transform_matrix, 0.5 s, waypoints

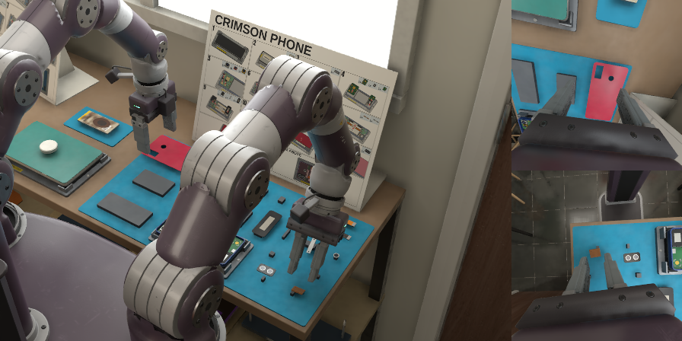R 389 -215 39, -46 -1 -89, -11 99 5, 29. L 525 216 68, 0 0 -100, 100 -2 0, 78. Base. Camera -397 -586 1066, 63 38 -67, 52 -85 1
right matrix: -0.882 -0.106 -0.460 0.389 -0.115 0.993 -0.008 -0.215 0.457 0.046 -0.888 0.039; gripper: 0.029
left matrix: 0.021 1.000 0.000 0.525 1.000 -0.021 -0.002 0.216 -0.002 0.000 -1.000 0.068; gripper: 0.078
base: 0.000 0.000 0.000

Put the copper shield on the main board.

right matrix: -0.884 -0.106 -0.454 0.370 -0.114 0.993 -0.012 -0.218 0.453 0.041 -0.891 0.022
